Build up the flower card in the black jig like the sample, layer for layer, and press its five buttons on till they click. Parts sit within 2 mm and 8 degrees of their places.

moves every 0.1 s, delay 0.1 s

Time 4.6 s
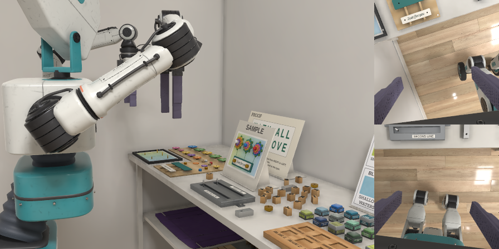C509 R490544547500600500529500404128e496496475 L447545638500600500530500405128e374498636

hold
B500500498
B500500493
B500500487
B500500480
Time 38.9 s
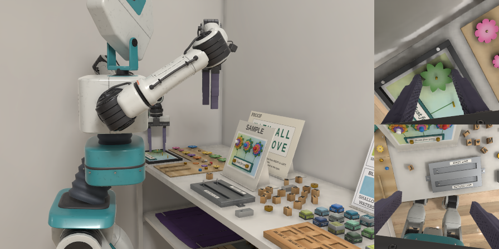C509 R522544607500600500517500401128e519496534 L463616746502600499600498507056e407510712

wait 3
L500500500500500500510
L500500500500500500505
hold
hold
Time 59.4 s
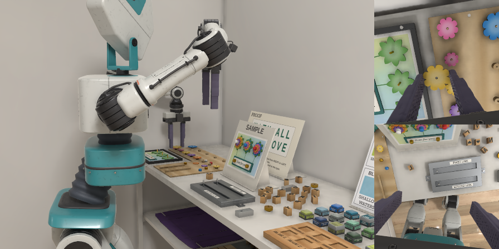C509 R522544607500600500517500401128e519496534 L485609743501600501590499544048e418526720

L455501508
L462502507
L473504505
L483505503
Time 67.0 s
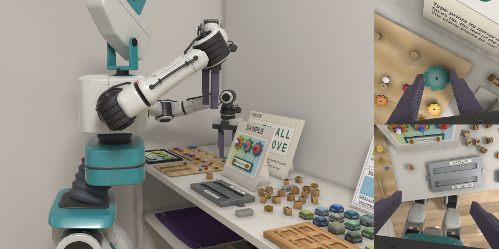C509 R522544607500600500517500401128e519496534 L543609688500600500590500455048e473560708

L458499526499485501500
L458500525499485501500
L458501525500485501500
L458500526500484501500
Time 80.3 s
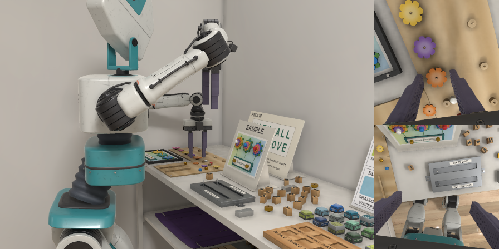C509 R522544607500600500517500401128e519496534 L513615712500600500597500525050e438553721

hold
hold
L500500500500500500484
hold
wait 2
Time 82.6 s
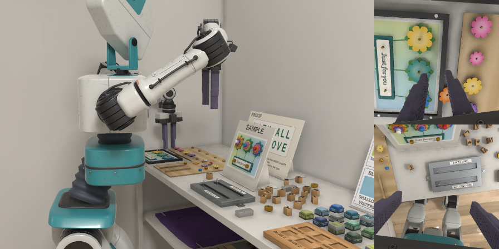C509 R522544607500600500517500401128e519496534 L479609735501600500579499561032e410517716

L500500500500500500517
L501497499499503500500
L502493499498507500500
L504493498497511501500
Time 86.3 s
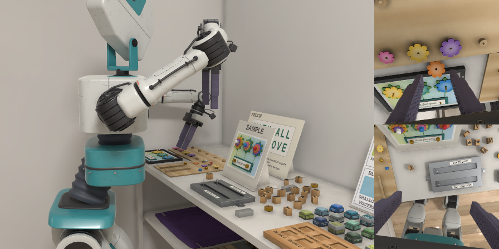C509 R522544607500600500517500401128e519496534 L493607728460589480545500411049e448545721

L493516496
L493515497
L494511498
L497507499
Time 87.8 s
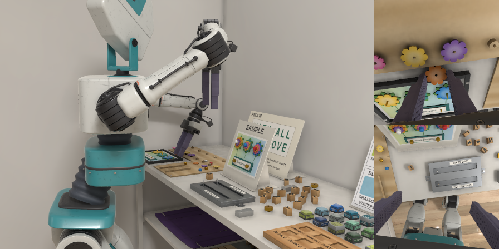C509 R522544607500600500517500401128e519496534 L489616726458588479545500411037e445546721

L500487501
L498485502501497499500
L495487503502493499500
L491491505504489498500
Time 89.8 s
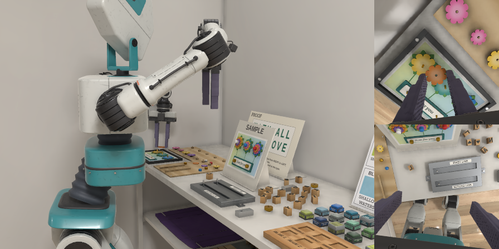C509 R522544607500600500517500401128e519496534 L468609741496600493599503486037e403529716

L490502507505489497500e485498493
L492503505503491498500
L496504504502494499500
L498506502
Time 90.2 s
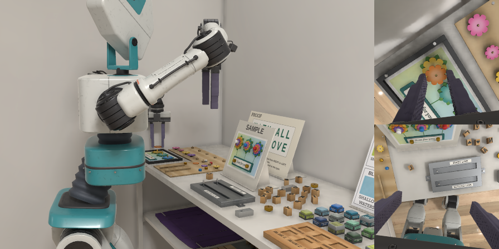C509 R522544607500600500517500401128e519496534 L464610744501600499600499504037e397527713

L500506500
L500504500
hold
hold
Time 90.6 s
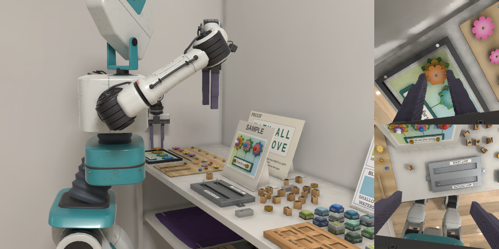C509 R522544607500600500517500401128e519496534 L463612745501600500600499506037e397527713

hold
L500500500498500499500
L500502500496499499500
L500504500
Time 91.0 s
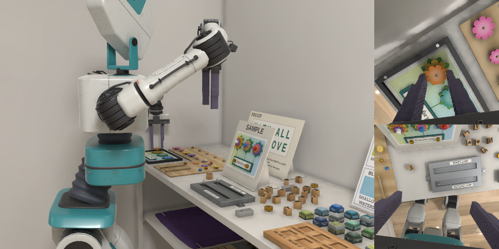C509 R522544607500600500517500401128e519496534 L463612745502600498600498506037e397527713

L500506500499500500500
L500507500
L500506500
hold
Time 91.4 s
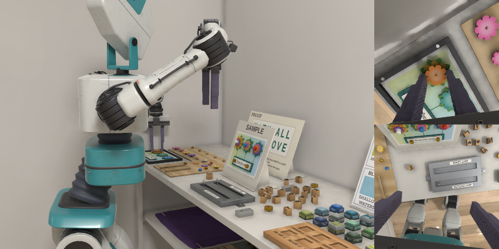C509 R522544607500600500517500401128e519496534 L463615745502600496600498507037e398528713

hold
hold
L500500500500500500510
L500500500500500500505
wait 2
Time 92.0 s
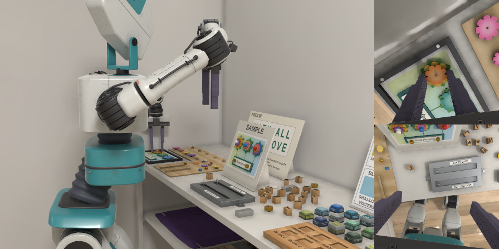C509 R522544607500600500517500401128e519496534 L463615745502600496600498507047e398528713

hold
hold
L500497500
L500491500
L504487499500498500500
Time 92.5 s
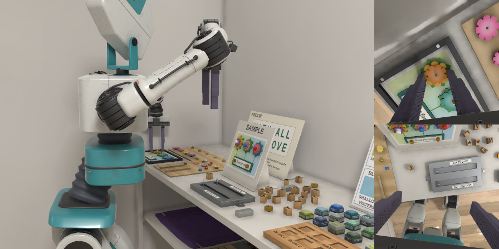C509 R522544607500600500517500401128e519496534 L463615745502600496600498507042e398528713

L511486498500494500500
L520490496500490501508
L529495494501485501500
L534499493501483501500
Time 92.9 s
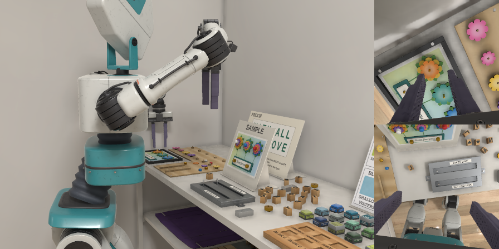C509 R522544607500600500517500401128e519496534 L468609744502600496599499516042e400528714

L535500493501482501500
L535500493501482501500
L535500493501482500500
L533500493501483500500
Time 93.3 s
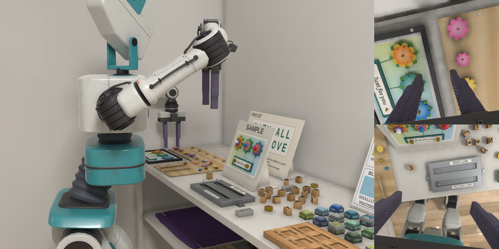C509 R522544607500600500517500401128e519496534 L484609741501600498591500542050e412533719

L529501494501485501500
L524502495501488500500
L517503497501492500500
L509504499501496500500
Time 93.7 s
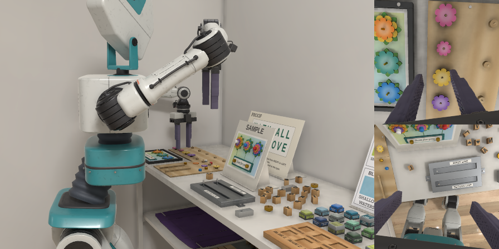C509 R522544607500600500517500401128e519496534 L497609739500600499579500562050e424537722

L503506499
L500506500
hold
hold
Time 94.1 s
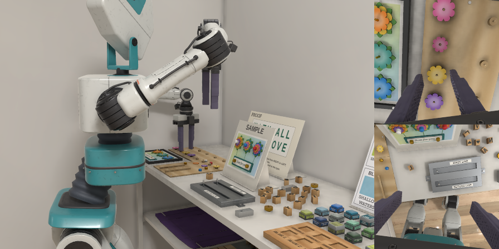C509 R522544607500600500517500401128e519496534 L499612738500600500576500565050e426538722

hold
L500504500
L500509500
L500508500
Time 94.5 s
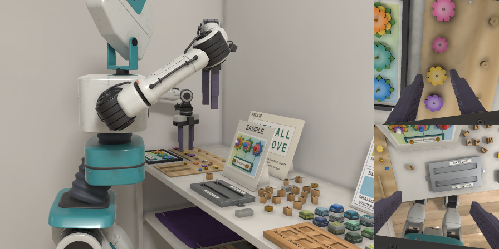C509 R522544607500600500517500401128e519496534 L499613738500600500576500565050e426538722

L500505500
hold
hold
L500500500500499500484
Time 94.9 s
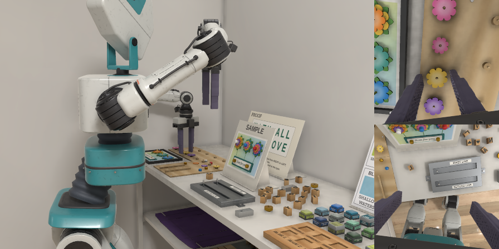C509 R522544607500600500517500401128e519496534 L499615738500600500576500565050e426539722

hold
hold
hold
hold
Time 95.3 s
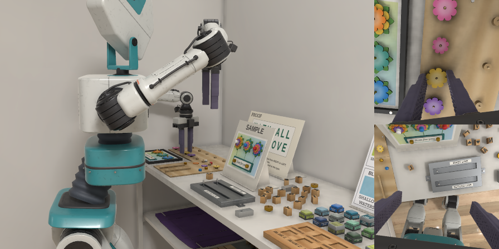C509 R522544607500600500517500401128e519496534 L499615738500600500576500565038e426539722

L500500500500500500495
L500499500
L500495500
L499490499
L489487497500499500500
L478487495499497500500
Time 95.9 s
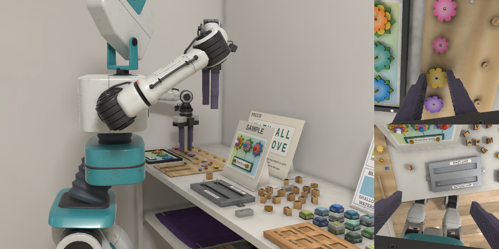C509 R522544607500600500517500401128e519496534 L499613738500600500576500565037e426538722

L464492492499495500500
L455497490500493500500e458484490
L455500489499494500500e458486487
L462502490499495500500
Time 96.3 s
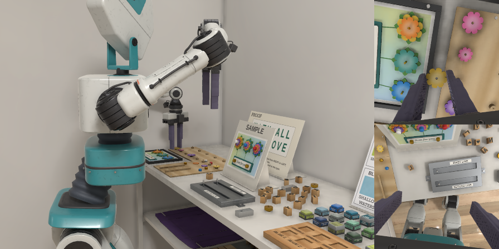C509 R522544607500600500517500401128e519496534 L484609735500600501571499571037e411532719

L472504493499496501500
L482505496499497501500
L491506498
L498506500
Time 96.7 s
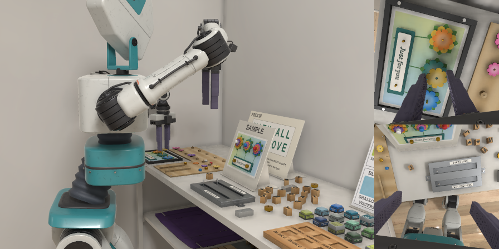C509 R522544607500600500517500401128e519496534 L471610731500600500566500575037e400528714

L500504500
hold
hold
hold
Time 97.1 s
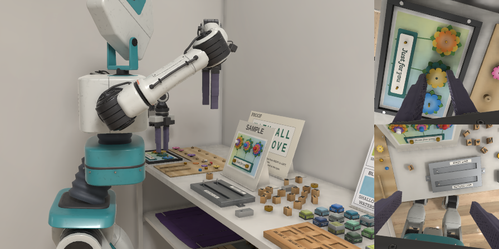C509 R522544607500600500517500401128e519496534 L471612731500600500566500575037e400527714

L500501500500500499500
L501502501
L501504500
L500506500
L500507500
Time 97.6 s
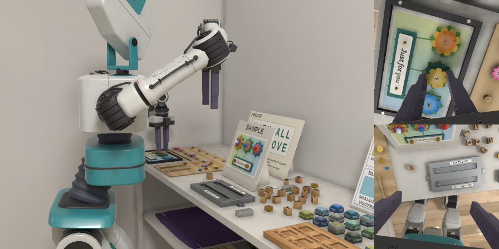C509 R522544607500600500517500401128e519496534 L471613731501600500566500575037e400527714

L500505500
L500503500
L500501500
hold
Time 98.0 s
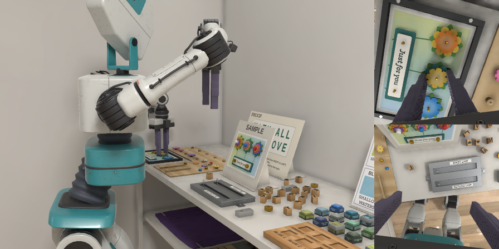C509 R522544607500600500517500401128e519496534 L471615731501600500566500575037e400527714

hold
L500500500500499500510
L500500500500499500505
hold
hold
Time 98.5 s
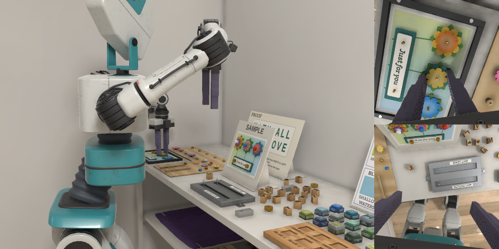C509 R522544607500600500517500401128e519496534 L471615731501600500565500576047e400527714

hold
hold
L500497500
L500491500
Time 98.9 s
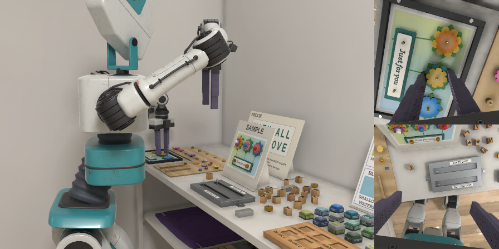C509 R522544607500600500517500401128e519496534 L471615731501600500565500576042e400527714

L502487505500502500500
L507486513500504500500
L512490524501506501508
L517494535502509502500
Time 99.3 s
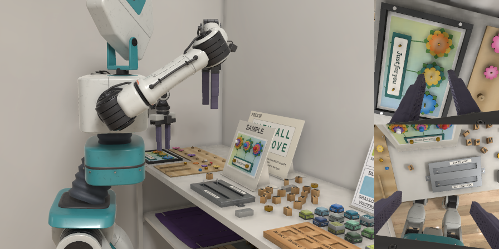C509 R522544607500600500517500401128e519496534 L473610735501600500568500573042e401528714

L520498541503511502500
L520500543503511502500
L519500540503510502500
L517501536503509502500
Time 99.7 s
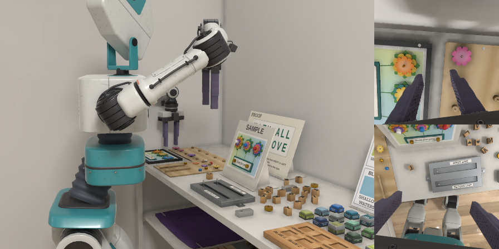C509 R522544607500600500517500401128e519496534 L481609753498600503579500561050e413533719

L513502529503508501500
L509502520502505500500
L505503512502503500500
L503505505
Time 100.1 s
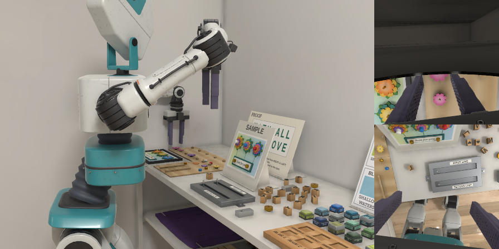C509 R522544607500600500517500401128e519496534 L486610764497600505585500553050e424537722

L501505501
L500502500
hold
hold
hold
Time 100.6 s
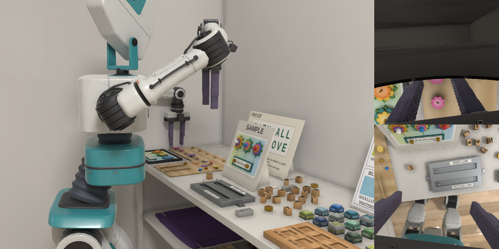C509 R522544607500600500517500401128e519496534 L486611765497600506585500552050e425538722

L499506501497500498500
L499511501494501497500
L499510500495501498500
L500506499498500499500
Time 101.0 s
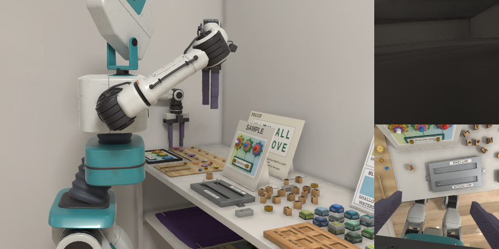C509 R522544607500600500517500401128e519496534 L486614765499600501586500552050e425538722

hold
hold
hold
L500500501500500500484
hold
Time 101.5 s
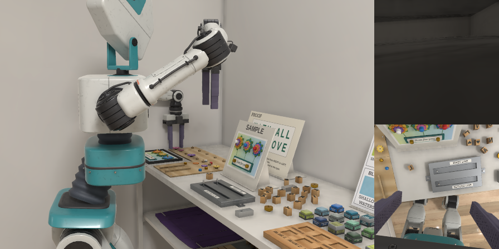C509 R522544607500600500517500401128e519496534 L486615765500600500586500552050e425538722

hold
hold
hold
hold
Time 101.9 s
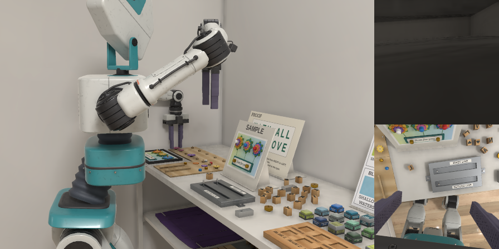C509 R522544607500600500517500401128e519496534 L486615765500600500586500552038e425538722

L500497500500500500495
L500492500
L499488494500501500500
L497487484500504500500
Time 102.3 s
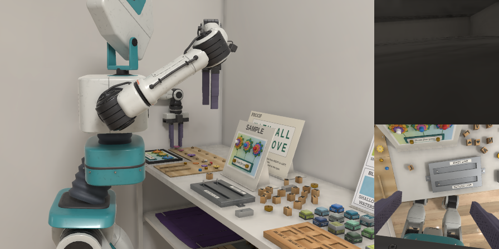C509 R522544607500600500517500401128e519496534 L486613765500600500586500552037e425538722

L495489472500508500500
L493494460499511500500
L492498453499513500500e475492495
L491500451499514500500
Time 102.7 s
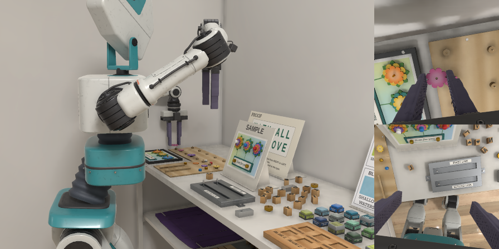C509 R522544607500600500517500401128e519496534 L484609751500600501592500539037e417534720

L491501451499514500500
L491501452499514501500
L492501454499513501500
L493502459499511500500
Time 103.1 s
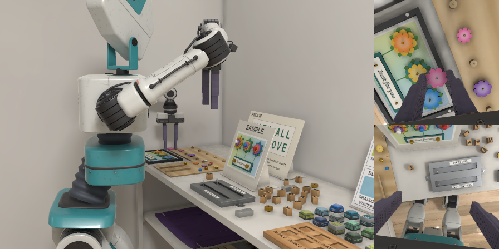C509 R522544607500600500517500401128e519496534 L480609729500600501598500519037e407531718

L494503468499509500500
L496504478498506501500
L498506487499503500500
L499507494
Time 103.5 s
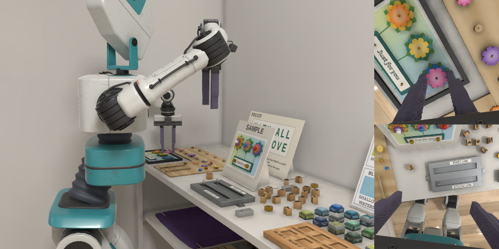C509 R522544607500600500517500401128e519496534 L478610717500600500600500507037e404529716

L499505499
hold
hold
hold
L501501501499501499500
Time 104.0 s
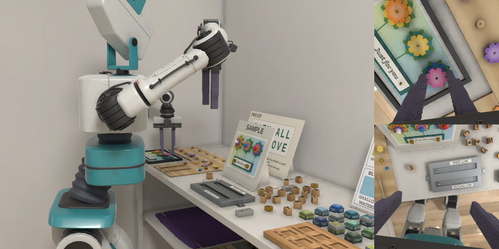C509 R522544607500600500517500401128e519496534 L478612716500600500600500507037e404529716

L501502501498501498500
L500504501
L500506500
L500507500
